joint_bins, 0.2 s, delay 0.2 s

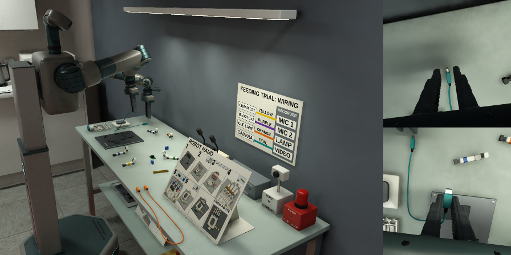R joints 102 -13 -119 82 101 -62 92, 555 185 967, 10 0 -99, -3 -100 0, 16. L joints 76 36 -93 71 83 -76 34, 710 300 866, 0 0 -100, -4 -100 0, 24. Torso joints 790. Base. Camera -294 -1851 1638, 51 79 -34, 84 -54 1

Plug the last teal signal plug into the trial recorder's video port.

128 128 128 128 128 128 128 0 126 126 124 124 129 134 127 49 128 128 128 128
